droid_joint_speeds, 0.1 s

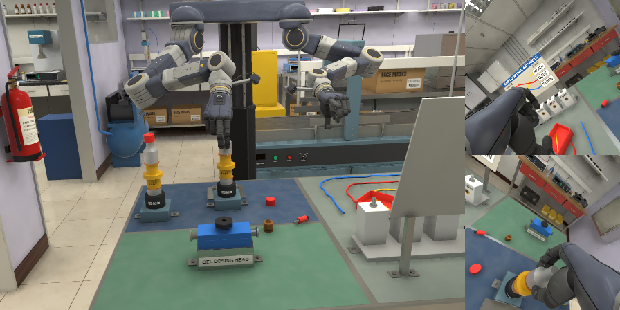R joints 36 60 -79 100 26 -90 66, 536 -133 196, 0 0 -100, 97 -23 0, 30, tips 15 24 124, 24 69 125, 6 70 125, -10 43 56, -22 42 51. L joints 72 68 -118 122 -14 -57 88, 500 209 213, 52 0 -85, -85 0 -52, 34, tips 16 -13 109, 15 -81 110, 6 -44 74, -9 -40 66, -21 -39 59. Torso joints 706. Base. Camera 1572 -254 488, -94 13 -30, 14 99 -3

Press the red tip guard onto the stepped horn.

[-0.19, -0.03, 0.09, -0.10, -0.14, -0.35, 0.44, 0.83, -0.008, -0.091, 0.025, 0.002, 0.044, 0.011, -0.004, 0.050, 0.015, 0.000, 0.000, 0.000, 0.000, 0.000, 0.000, 0.01, 0.00, -0.01, 0.01, -0.01, 0.00, 0.00, 0.64, 0.000, 0.000, 0.000, 0.000, 0.000, 0.000, 0.000, 0.000, 0.000, 0.000, 0.000, 0.000, 0.000, 0.000, 0.000, 0.001, 0.000, 0.000, 0.00]
